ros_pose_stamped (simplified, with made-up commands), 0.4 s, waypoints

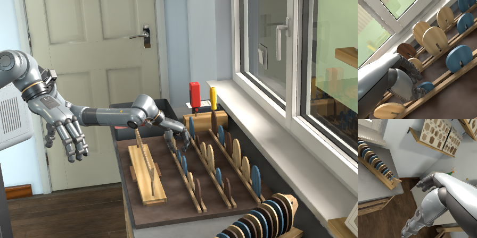R 605 -134 1209, 0 0 -100, 100 0 0, 96, tips 17 -13 122, 29 106 123, 6 107 125, -18 107 121. L 365 606 878, 6 8 -99, -70 -70 -10, 19, tips 17 -29 124, 25 -65 125, 6 -64 125, -13 -40 67. Base. Camera 1608 -945 1727, -58 73 -34, 79 61 -5
right_pose: {position: {x: 0.6046, y: -0.1345, z: 1.2088}, orientation: {x: -0.707, y: -0.707, z: 0.000, w: 0.000}}
right_gripper: {position: 0.0960}
right_thumb: {thumb_x: 0.0168, thumb_y: -0.0127, thumb_z: 0.1219}
right_index: {index_x: 0.0291, index_y: 0.1060, index_z: 0.1235}
right_middle: {middle_x: 0.0056, middle_y: 0.1070, middle_z: 0.1246}
right_ring: {ring_x: -0.0180, ring_y: 0.1068, ring_z: 0.1211}
left_pose: {position: {x: 0.3650, y: 0.6058, z: 0.8785}, orientation: {x: -0.923, y: 0.381, z: -0.013, w: 0.051}}
left_gripper: {position: 0.0192}
left_thumb: {thumb_x: 0.0171, thumb_y: -0.0289, thumb_z: 0.1237}
left_index: {index_x: 0.0251, index_y: -0.0647, index_z: 0.1247}
left_middle: {middle_x: 0.0056, middle_y: -0.0645, middle_z: 0.1246}
left_ring: {ring_x: -0.0131, ring_y: -0.0404, ring_z: 0.0666}
base: {forward: 0.0000, left: 0.0000, turn_left: 0.000}

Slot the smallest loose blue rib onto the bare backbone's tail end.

right_pose: {position: {x: 0.6048, y: -0.1345, z: 1.2086}, orientation: {x: -0.707, y: -0.707, z: 0.000, w: 0.000}}
left_pose: {position: {x: 0.3658, y: 0.6054, z: 0.8682}, orientation: {x: -0.923, y: 0.381, z: -0.013, w: 0.052}}
left_gripper: {position: 0.0049}
left_thumb: {thumb_x: 0.0172, thumb_y: -0.0362, thumb_z: 0.1238}
left_index: {index_x: 0.0238, index_y: -0.0566, index_z: 0.1248}
left_middle: {middle_x: 0.0056, middle_y: -0.0563, middle_z: 0.1247}
left_ring: {ring_x: -0.0131, ring_y: -0.0396, ring_z: 0.0667}
base: {forward: 0.0001, left: 0.0000, turn_left: 0.000}
